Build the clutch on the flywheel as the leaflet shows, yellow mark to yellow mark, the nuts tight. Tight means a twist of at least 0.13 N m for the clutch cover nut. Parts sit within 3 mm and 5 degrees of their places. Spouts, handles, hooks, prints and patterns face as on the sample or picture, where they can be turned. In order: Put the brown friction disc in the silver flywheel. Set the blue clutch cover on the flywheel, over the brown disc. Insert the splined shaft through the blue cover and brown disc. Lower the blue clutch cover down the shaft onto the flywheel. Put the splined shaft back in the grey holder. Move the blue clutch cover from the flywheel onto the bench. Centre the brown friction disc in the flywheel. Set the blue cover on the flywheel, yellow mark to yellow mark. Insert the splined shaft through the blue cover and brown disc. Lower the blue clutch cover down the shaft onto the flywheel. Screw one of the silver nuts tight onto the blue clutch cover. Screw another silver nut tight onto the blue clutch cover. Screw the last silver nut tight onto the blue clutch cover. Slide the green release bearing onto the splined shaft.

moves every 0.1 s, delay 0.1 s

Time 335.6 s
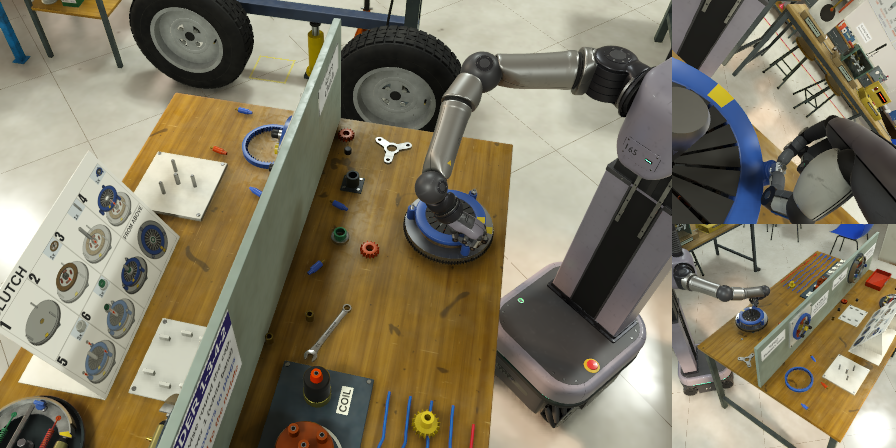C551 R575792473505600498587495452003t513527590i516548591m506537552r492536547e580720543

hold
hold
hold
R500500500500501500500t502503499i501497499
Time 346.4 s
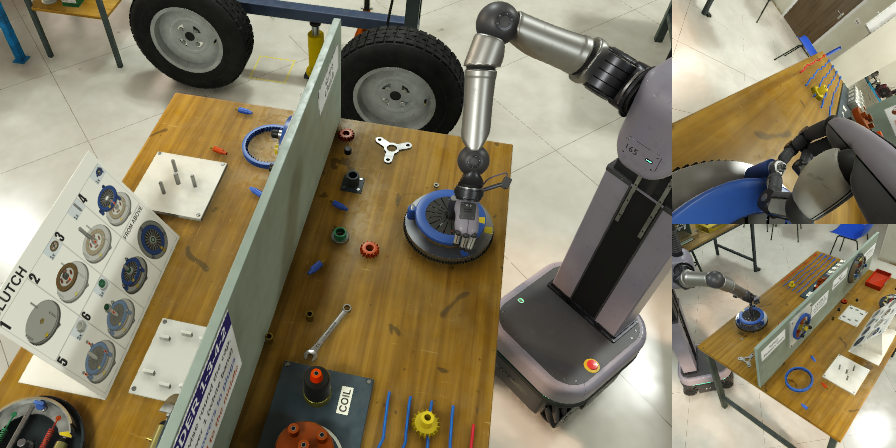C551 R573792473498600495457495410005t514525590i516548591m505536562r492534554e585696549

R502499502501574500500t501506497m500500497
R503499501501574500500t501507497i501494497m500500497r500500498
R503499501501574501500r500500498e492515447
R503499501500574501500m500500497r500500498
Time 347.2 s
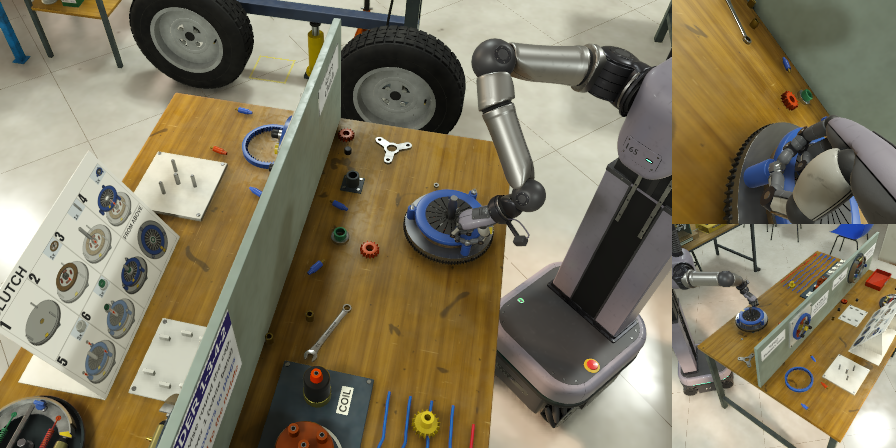C551 R574792475496600502408495538003t514526590i516547591m505536556r492534550e582706523

R503500498500574500500
R502500498500574500500m500501498r500501499
R502500497500574500500e504520481
R501500497500575500500
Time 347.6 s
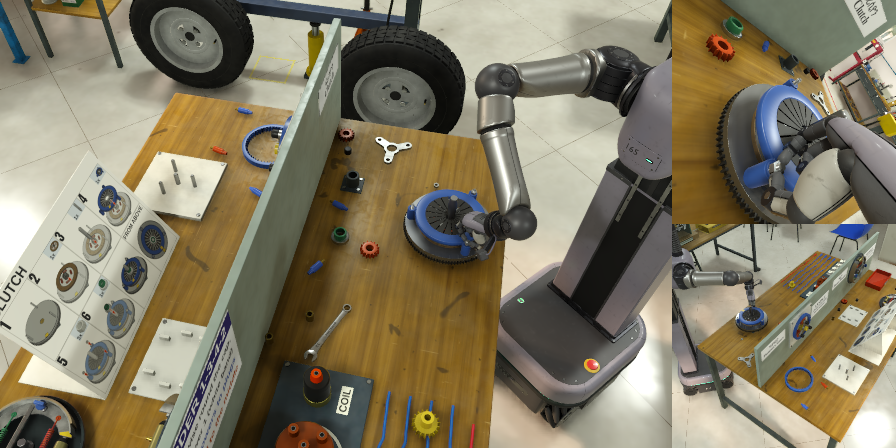C551 R575792475498600505463495593003t513526590i516547591m505537554r492535548e583713514

R500500497500575500500i500495498r500501499
R500500497500575500500
R499500497500575500500
R499500498500575500500
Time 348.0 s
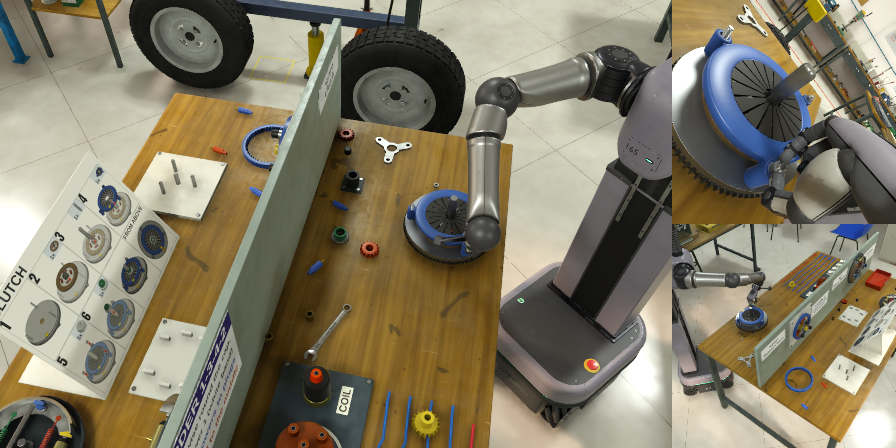C551 R575792474503600505551495586003t513527590i515547591m505537553r492536547e583719514

R499500498500575501500
R498500499500575501500
R498500499500575500500
R498500500500575500500
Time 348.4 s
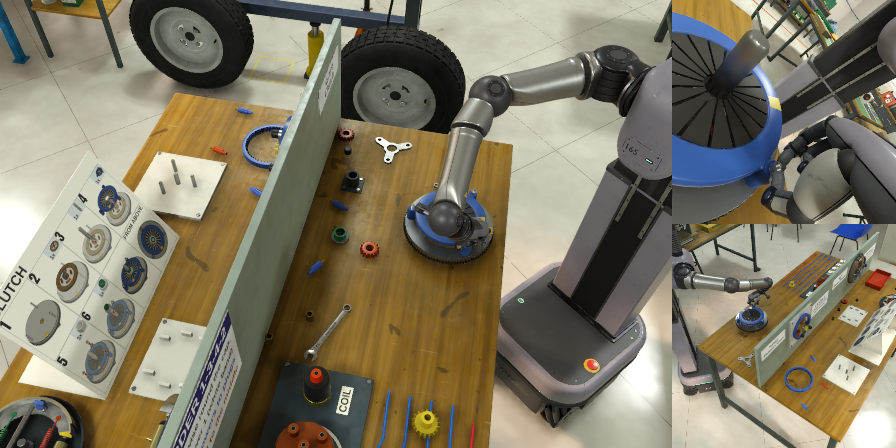C551 R575792473504600502595495532003t513527590i515548591m505537553r492536547e581721525

R498500500500576500500
R498499500500564500500
R499499500499542500500e502501539
R499499500499521500500
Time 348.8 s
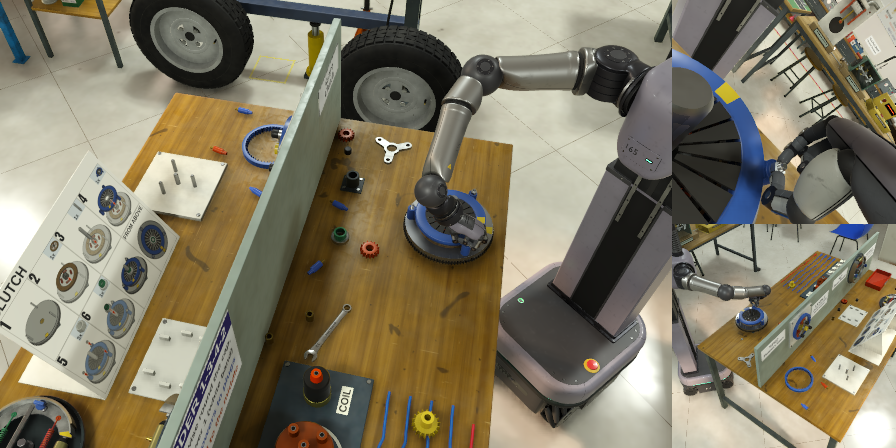C551 R575792473504600499591496458003t513527590i515548592m505537553r492536547e580720542

Rt503506497i501493496
hold
hold
R500500501499502500500t502505498i501495497
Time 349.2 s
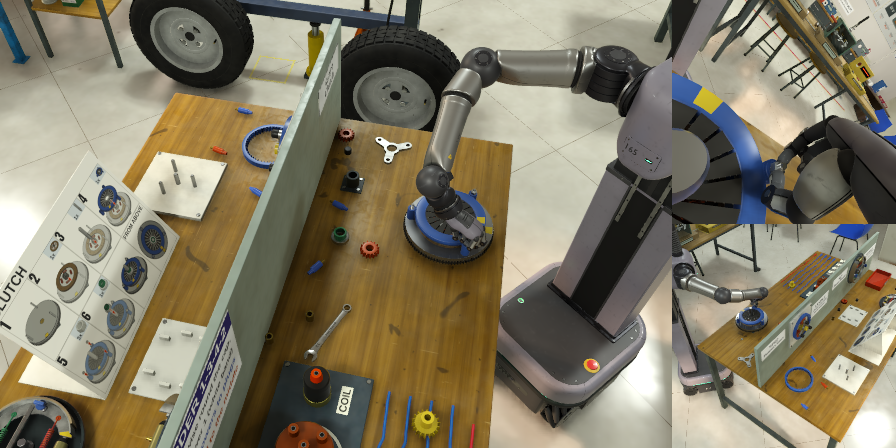C551 R574792473505600498585495448003t514527590i515548592m505537553r492536547e580720544

Rt500502499i500498499
R500500501500499500500t500499500i500501500
R500500501500492501500t500497500i500502500
R501500500500473501500t500496501i500503500
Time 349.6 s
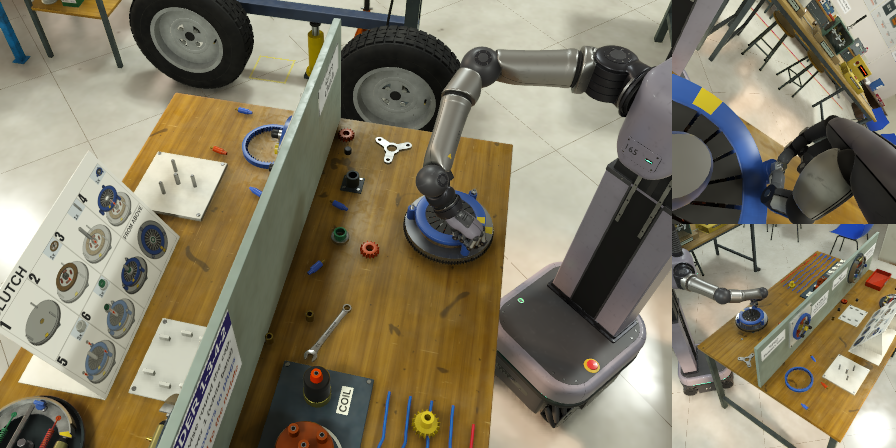C551 R574792473505600498585495448004t514527590i515550592m505537553r492536547e580721544

R502500500500452501500t499495500i499504499
R502499499500437500500t500497500i499506499m500499504r500499504
R502499499500430500500m500499506
R502498499500428500500i500503500m500499507r500499505
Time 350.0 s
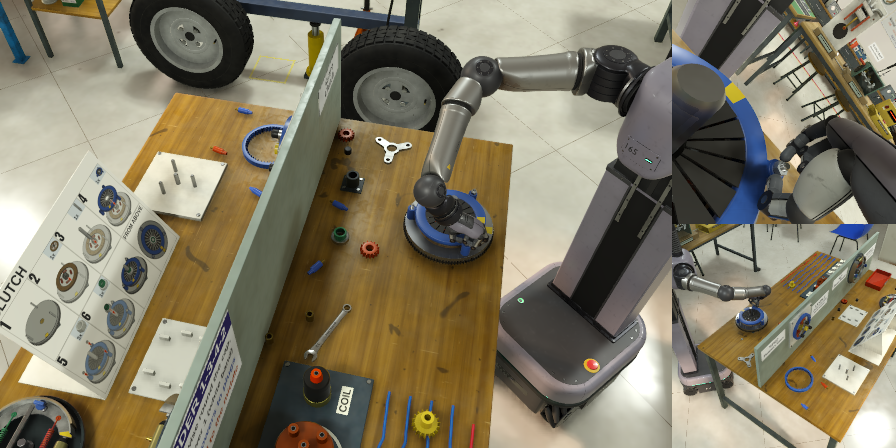C551 R574792474505600500600495495011t514522590i514555591m505537555r492535549e580722530

R503498500501427500500m500500505r500499504
R502498501501427500500i500499500m500500504r500499504
R502499501501427500500
R502499501501426500500
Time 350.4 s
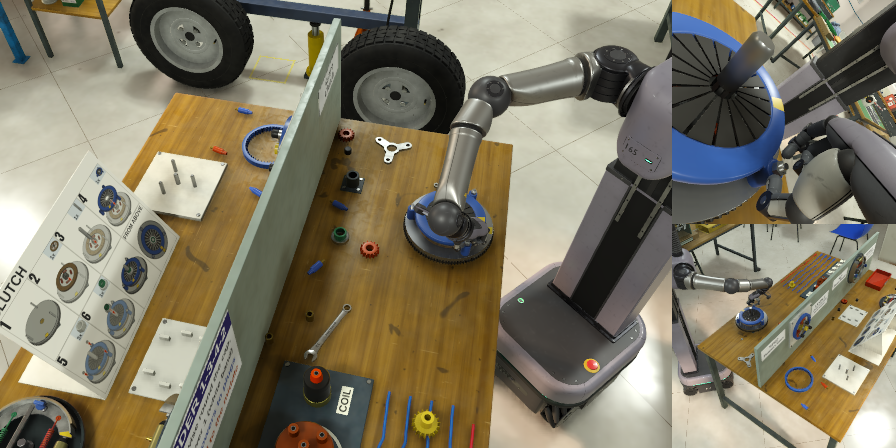C551 R575792474503600503566495575012t514522590i514556591m505536562r492534555e583720516

R501499501501426500500
R501499501501426500500
R500498501500427500500
R500498501500427500500
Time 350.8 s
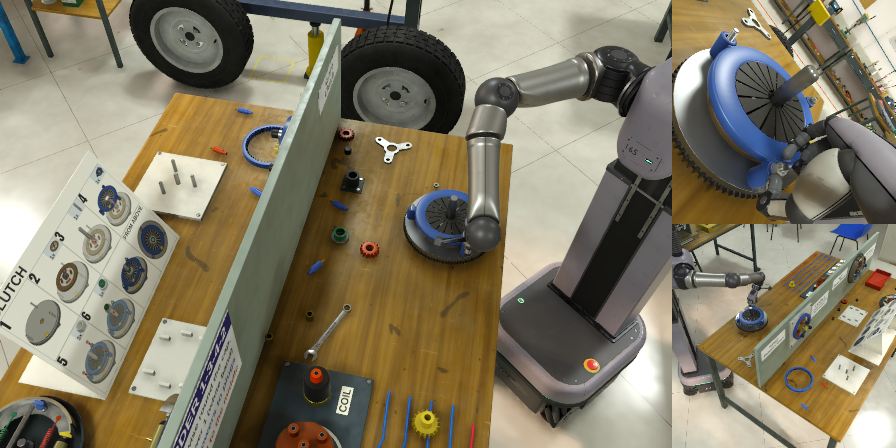C551 R575792474500600505501495600011t514522590i514556591m505536562r492534555e584714513

R500499501500427500500
R500499501501427500500e496479524
R500499500501427500500
R500499500501427500500
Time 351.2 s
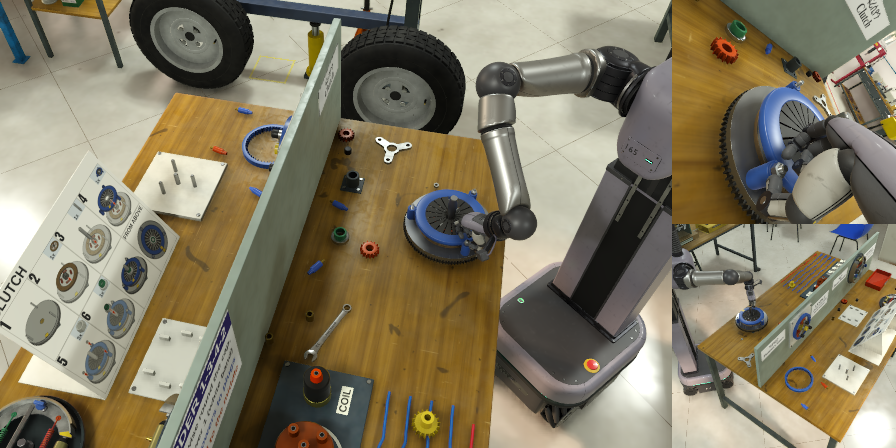C551 R574792475496600503429495570011t514522590i514556591m505536562r492534555e583707519

R501499499500427500500
R501499499500427500500
R501499499500427500500
R501499499500427500500e504488558
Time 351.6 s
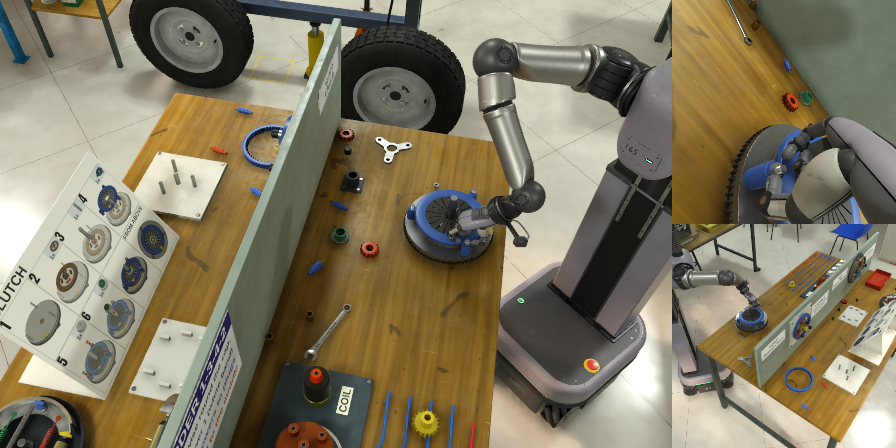C551 R573792474495600500401495487012t514522590i514556591m505536562r492534555e582701533

R502499499500426500500
R502499498500426500500
R502499498499426500500t500502500i500498500
R502498498499426500500i500498499
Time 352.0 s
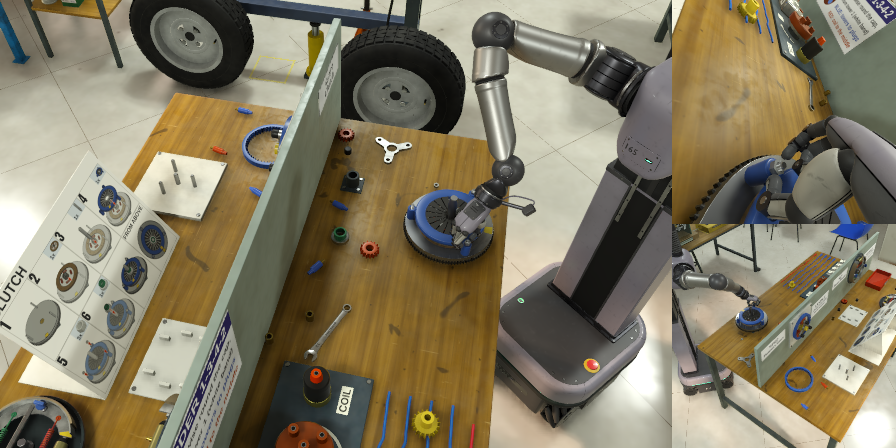C551 R573792474497600497433496426011t514522590i514556591m505536562r492534555e584697547

R502499499499430500500t500503500i500497500
R502499500500447500500t500504500i500495500
R502499501500468500500
R502499501501488499500t500503500i500495500
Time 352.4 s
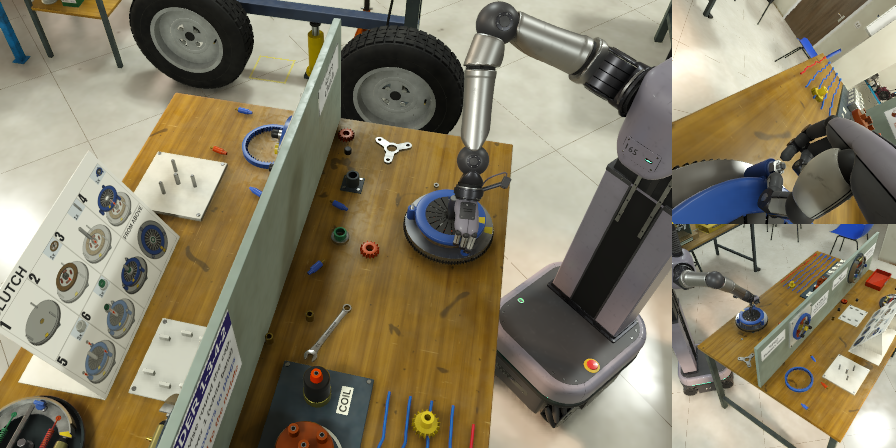C551 R573792474499600495500495400005t514526590i515551592m505536562r492534555e585694546

R502499500500503499500i500495500
R501499499500526500500t500502500i500500499
R501499500500547500500t500498500i500499499e500507514
R501499501500563500500t501501499i501497498m500500499
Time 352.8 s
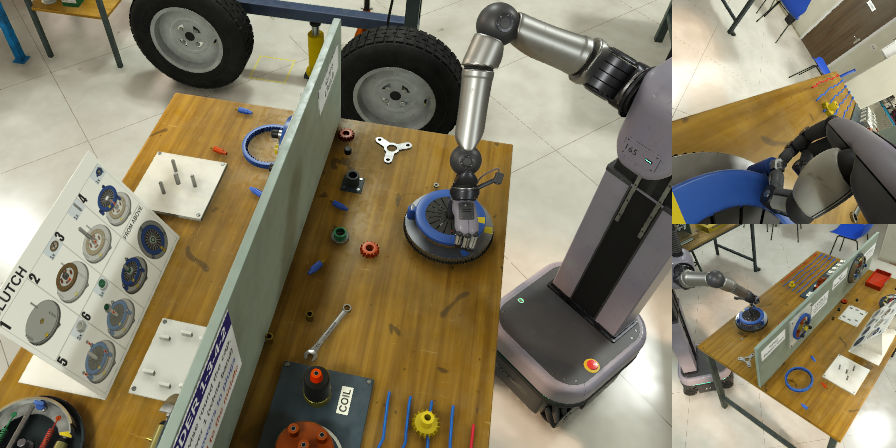C551 R573792473499600495482495402004t514526591i515550591m505536562r492534555e585694547

R502499502500571500500t501504497i501494497m500500498r500500498
R502500502501574500500t501507497i501493497m500500497
R503499502501574500500i501495498m500500497r500500497
R503499501500574500500t501508497i501494498m500500497
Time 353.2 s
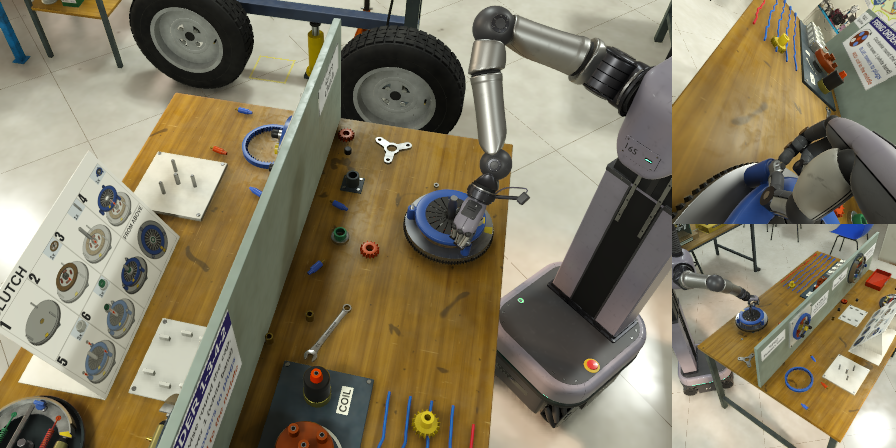C551 R573792474497600497424496435003t514526590i516548590m505536560r492534553e583699544

R503499501500574501500m500500497r500500498
R503499500500574501500r500500498e498517443
R503500500501574501500t502508496m500500497r500500498
R503500499501575501500
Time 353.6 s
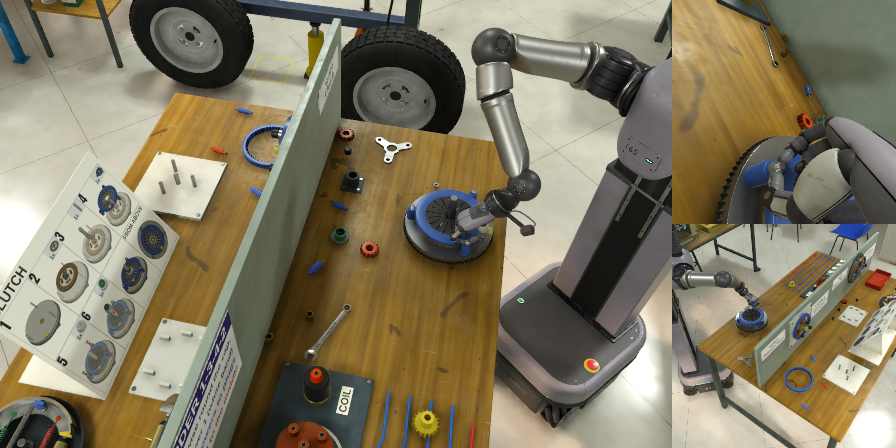C551 R574792475496600500401496509003t513526591i516547591m505536556r492534551e582704528

R503500499501575500500m500500498r500500498
R503500498500575500500
R502500498500574500500m500501499r500501498e503526476
R502500497500574500500e504521478
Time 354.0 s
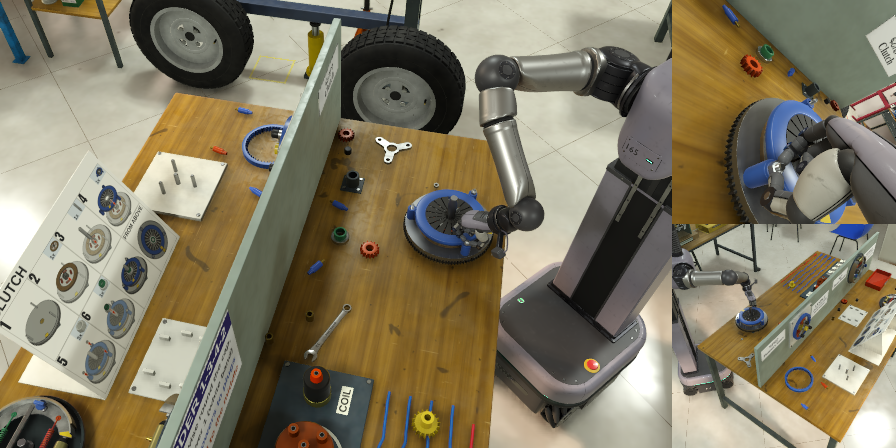C551 R574792475497600504438495578003t513526591i516547591m505536554r492534549e583710516

R501500497501574500500
R501500497500575500500
R500500497500575500500i501494497m500501499r499501499
R499499498500575500500
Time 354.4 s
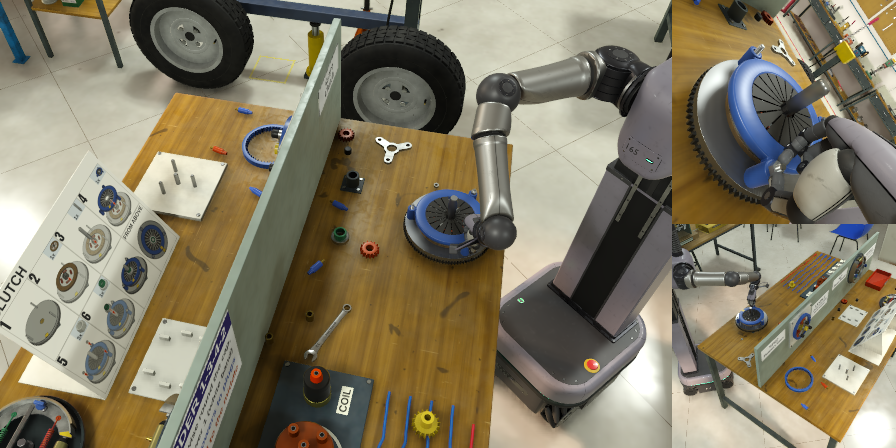C551 R575792474501600505524495597004t513526590i515548591m505537553r492535548e584717513

R499499498500575500500
R498500498500575500500
R498500499500575500500
R498500499500575500500
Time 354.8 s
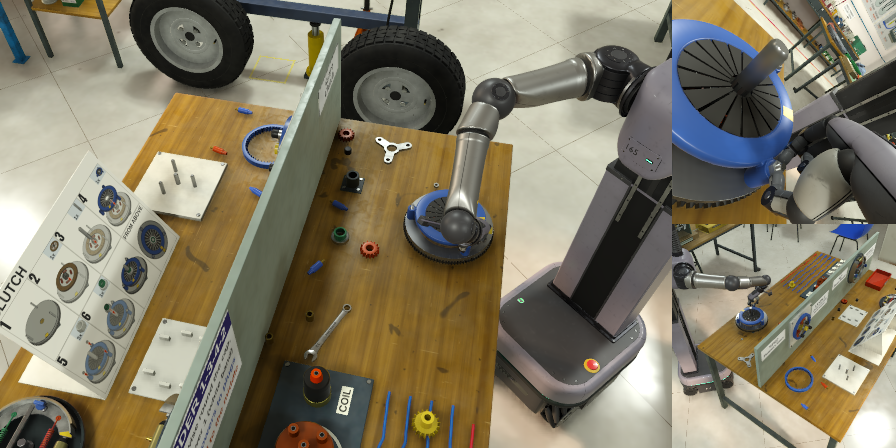C551 R575792474504600503581495559004t513527590i515548592m505538553r491536547e582720520

R497499500500575500500
R497499500500575500500
R497499501500572499500
R498499501500553499500
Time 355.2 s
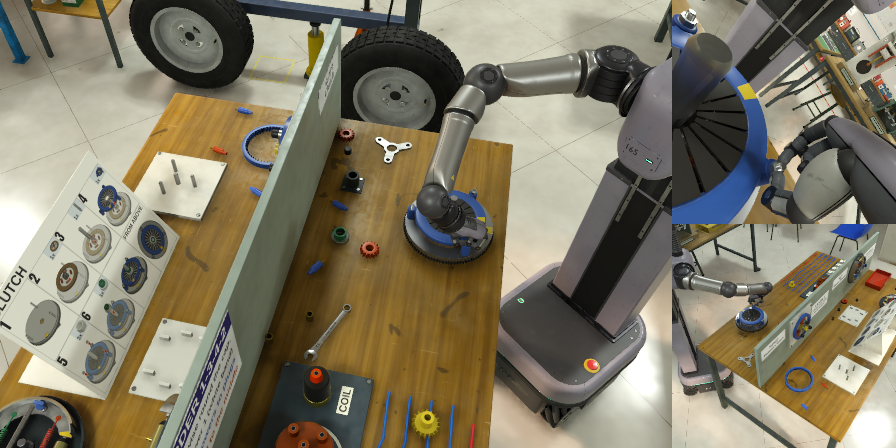C551 R575792473504600500598496482004t514527590i515548592m505538553r491536547e580720537

R499499501499531499500
hold
Rt502506498i502492495r500501500
R501499501500502500500
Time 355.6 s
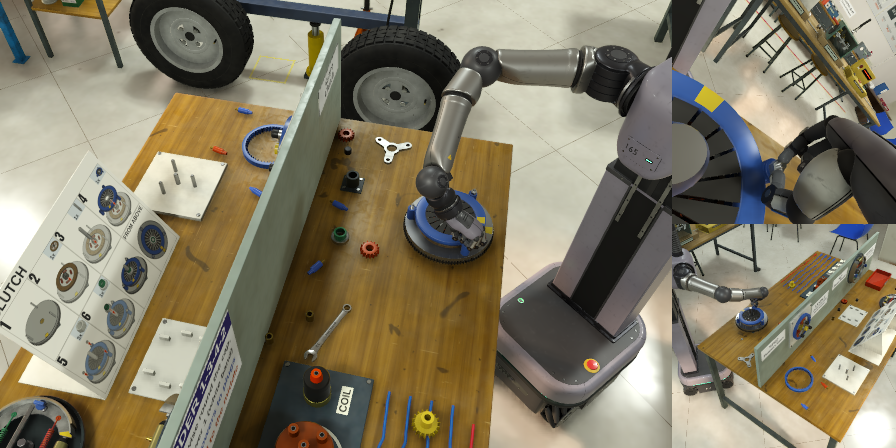C551 R574792473504600498586495449003t514528590i515549592m505538553r491536547e580719544

hold
hold
hold
R501500502500501500500t501503499i500495498
Rt500500499i500499500
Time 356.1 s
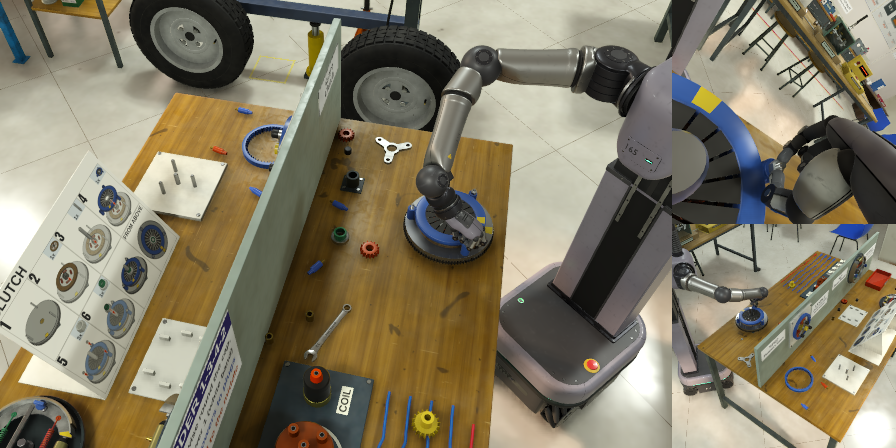C551 R574792473505600498585495448003t514528590i516549592m505538553r491537547e580719544

R501500502500499500500t500498500i500502500
R501500501500492500500t500497500i500503500
R501500500500474501500t500495501i500504500
R502500499500454501500i499506499m500499502r500499502
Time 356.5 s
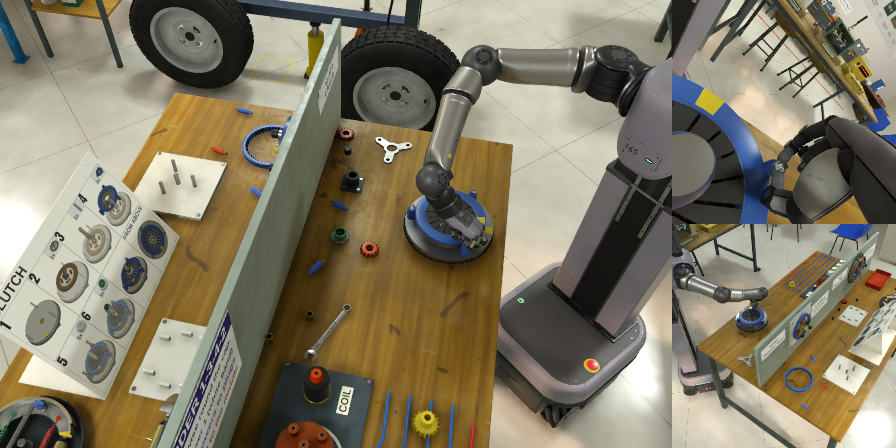C551 R574792474505600498589495455008t514525590i516552592m505538553r491537547e580719542

R502500499500439500500m500500505r500499504
R502499499500433500500m500500505r500499504
R502499500500431500500m500500505r500499505
R502498501500430500500m500500504
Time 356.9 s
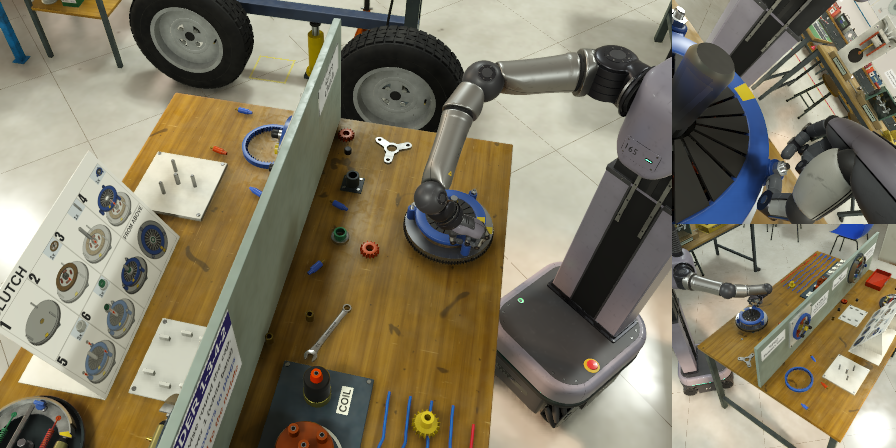C551 R575792474505600500599495512012t514522591i515557591m505538557r491535551e581721526

R502498501501430500500m500499504r501499504e509498462
R502498501501429500500m500499503
R502499500501430500500
R501499500501430500500
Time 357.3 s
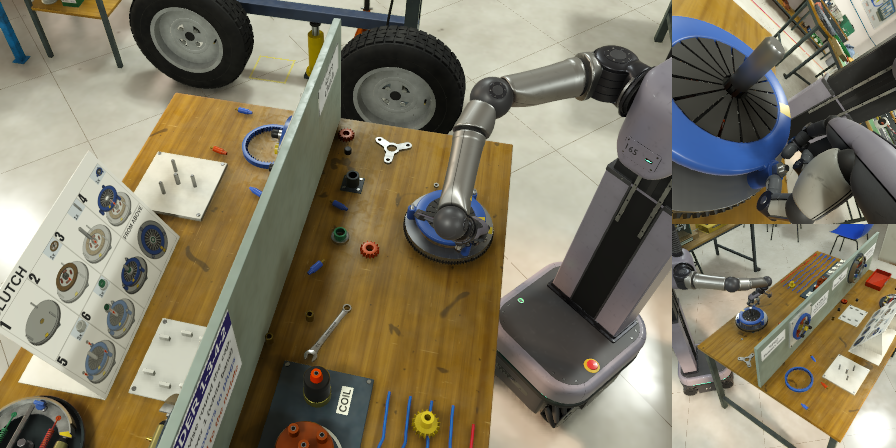C551 R575792474503600504555495584012t514522591i515557591m505536562r492534555e583719515

R501499501501430500500
R501499501500430500500
R501499501500430500500
R500499501500430500500
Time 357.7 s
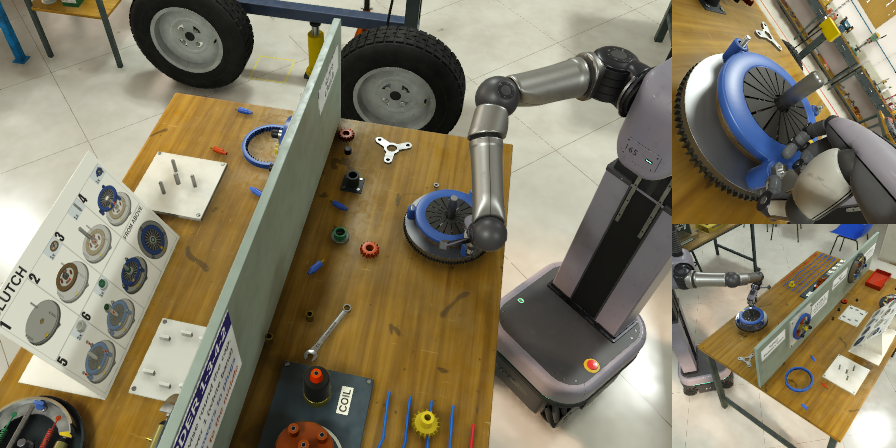C551 R574792475499600505481495598012t514522591i515557591m505536562r492534555e584713513

R500499501500430500500
R500499500501430500500
R500499500501430500500e496480531
R501499500500429500500
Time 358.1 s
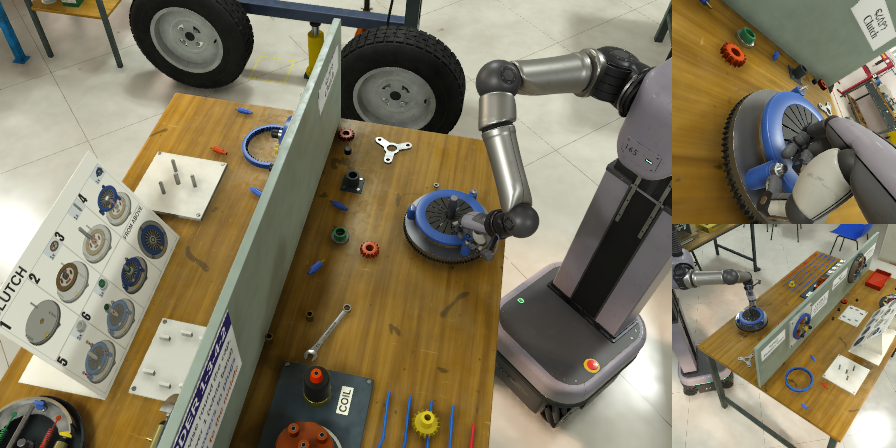C551 R574792475496600503424495565012t514522591i515557591m505536562r492534555e583706520

R501499500500429500500
R501499499500430500500
R501499499500430500500
R501499498500430500500e504489555
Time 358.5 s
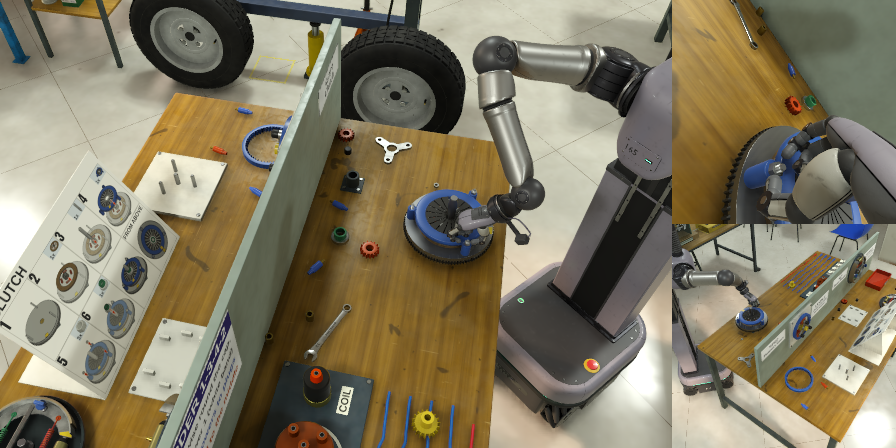C551 R573792475495600500400495493012t514522591i515557591m505536562r492534555e582700534

R502499498500429500500
R502499498500429500500
R501498498499429501500
R501498498499429500500t501501500i500499500
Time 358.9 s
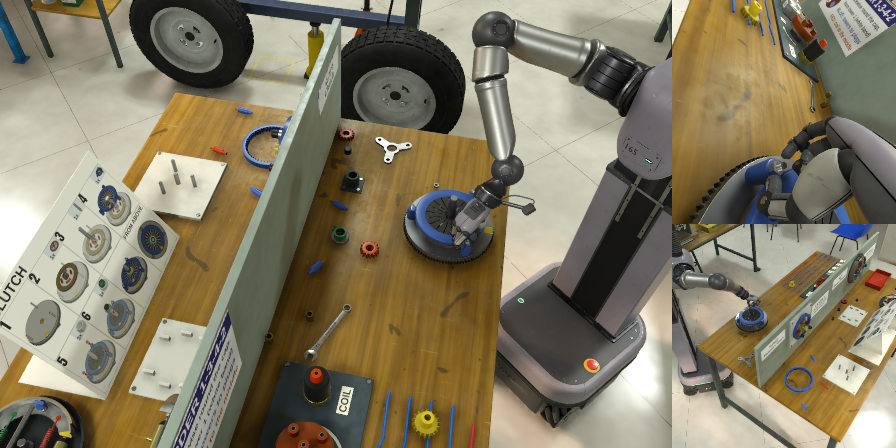C551 R573792474497600496441496419012t514522591i515557591m505536562r492534555e584696547

R502499499499430500500t501503499i500497499
R503499500500433500500t501503500i500497500
R503499501501449500500t500504500i500495500
R502499501501469499500
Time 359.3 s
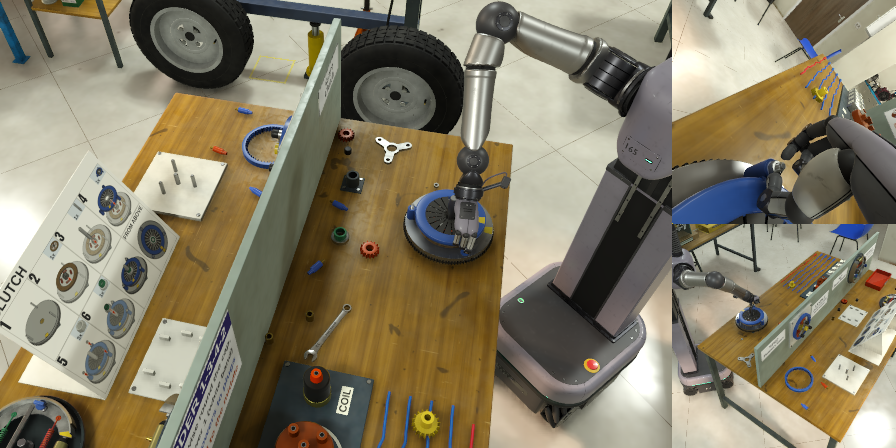C551 R573792473499600495503495400008t515525590i515554591m505536562r492534555e585694545

R502499500501488499500i501496500
R502499500500504499500t500502500i500498500
R502500500500525500500t500502500
R501500500500546500500t500499499i500498499
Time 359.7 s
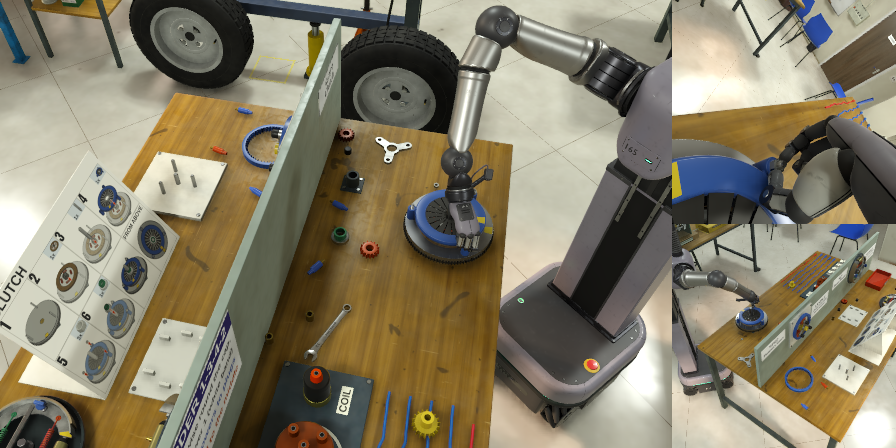C551 R574792474501600495513495401003t515528591i515551592m505536562r492534555e585694545

R501499501500561500500t500502498i501496498m500500498r500500498e501505517
R501499501500568500500t501505497i501494497m500500497
R502499503500570500500r500500497
R502499503501571500500t502508497i501494498m500500497
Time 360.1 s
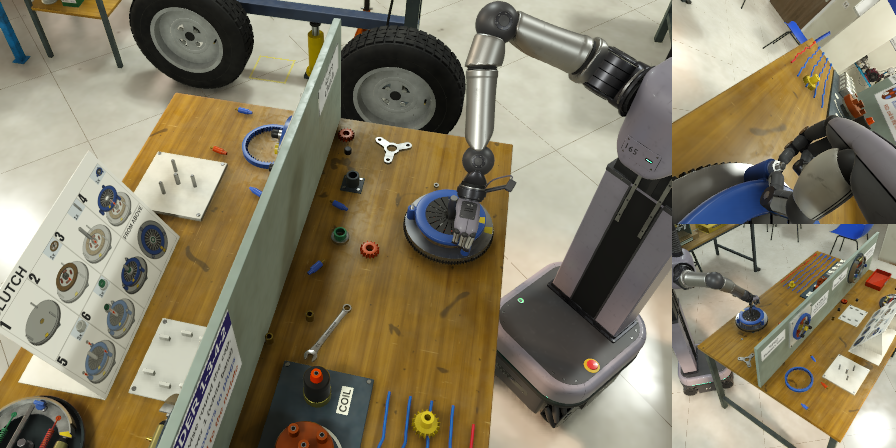C551 R573792474498600495456495411004t514526590i515548590m505536560r492534554e585697549

R502499502501571500500r500500498
R502499501500571501500m500500497r500500498
R503500501500571501500t501507497i501495498r500500498
R503500500500571501500t501506497i501496498m500500497r500500498e497518447
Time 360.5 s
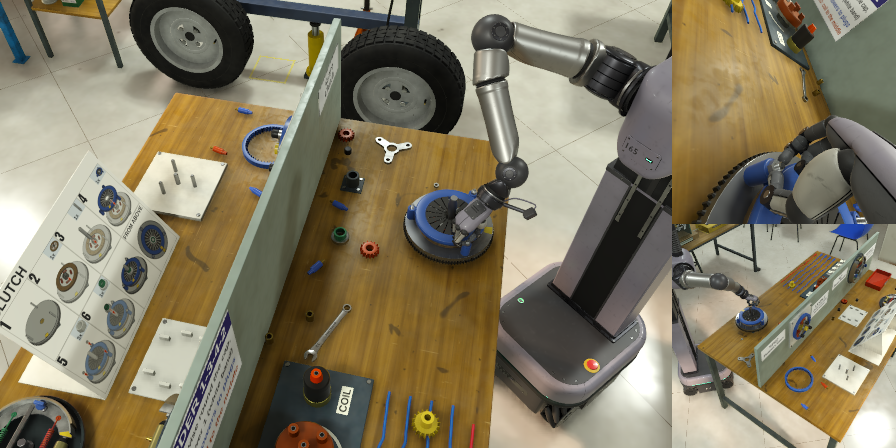C551 R573792475496600499406496467003t514526591i516548591m505536557r492534551e582700536

R503500500500571501500t501505498i500497499r500500498
R503500499500571500500t502504498i500498500
R503500498500572500500i499500500m500501499r499501499
R502500497500572500500t502503499i500501501m500501501
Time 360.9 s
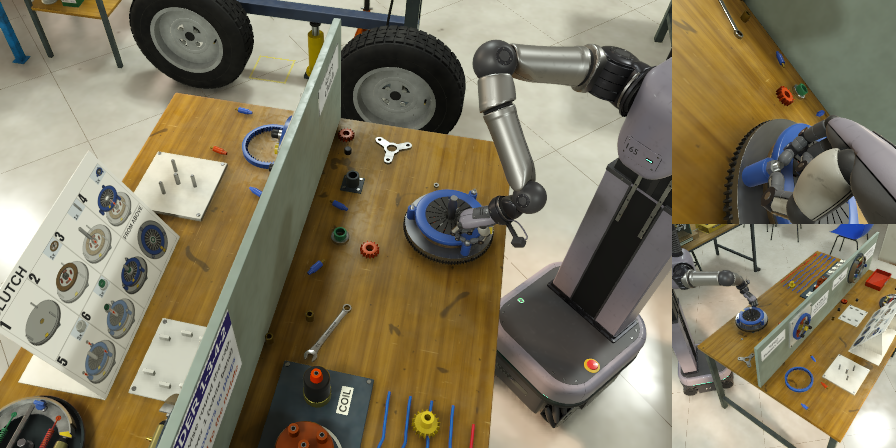C551 R574792476495600502410495543003t513526591i516547591m505536554r492534549e582706522

R502500497501572500500m500500502r500500501
R501501497501572500500t502502499i500501500m500500503r500500502
R501501498500572500500i500501500m500500503r500500503
R501501498500572500500r500500503e503516487
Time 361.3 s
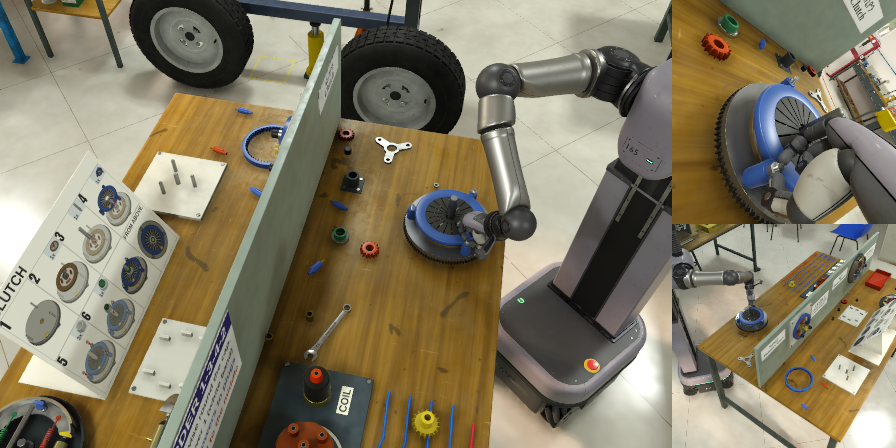C551 R575792475498600505466495594004t513526591i516548591m505537557r492535550e583713514

R500500498500571500500t503503499i500499500m500500502
R500500498500571500500t502505499i500497499m500499500r500500499
R499500498500572500500m500500498
R500501499499572500500i501497499r500500498
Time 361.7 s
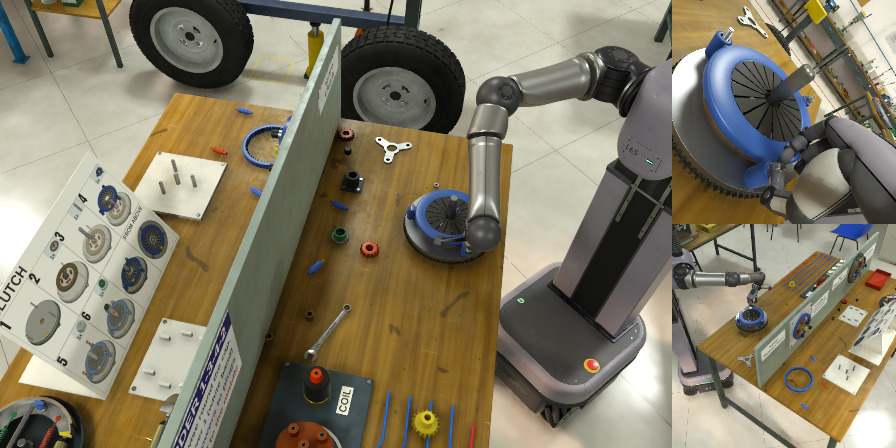C551 R575792474502600505541495591003t514527590i515548591m505537558r491535551e583717513

R499501499499572500500t502505498i501496498r500500498
R499501499500572500500m500500498r500501498e491512540
R498501499500573500500t503504499i500497499
R498501500500569500500
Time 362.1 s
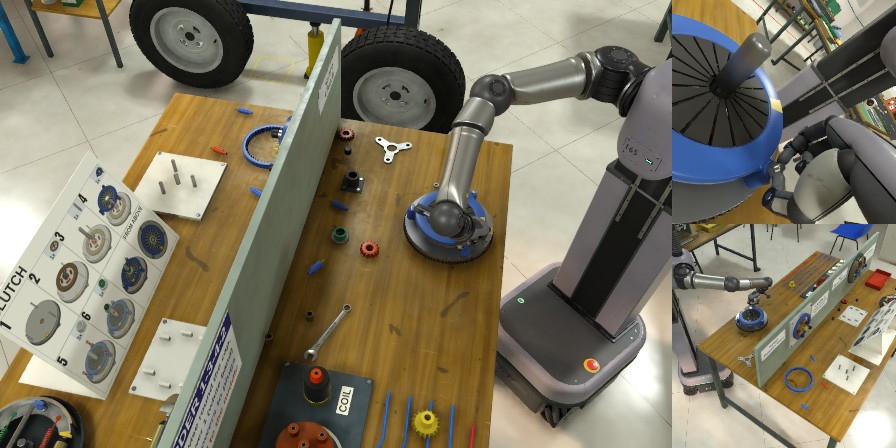C551 R575791474504600502593495537004t513526590i516548591m505537555r491535549e581721524

R499501500500551500500
R499501500500530500500m500500501
Rr500499501
Rt501502500i500497499
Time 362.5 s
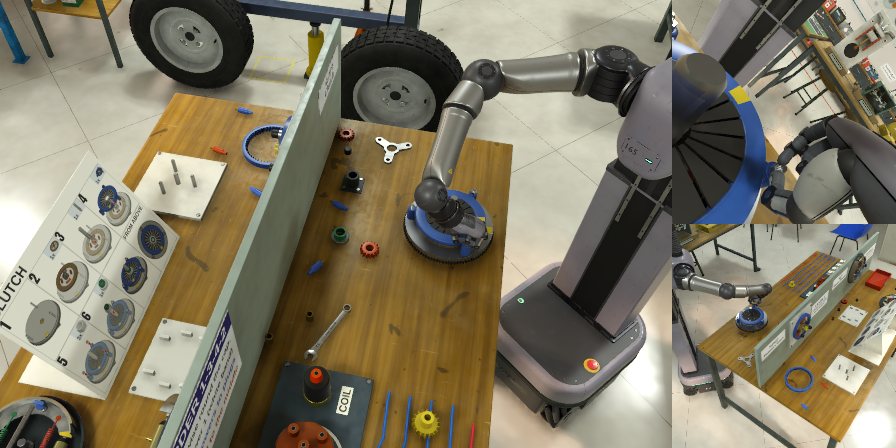C551 R575791474505600500599495485003t514527590i515549592m506537555r491536549e580720535

Ri500498499m500500501
R500501498499501500500m500500501r500500501
Rm500500502r500500502
hold
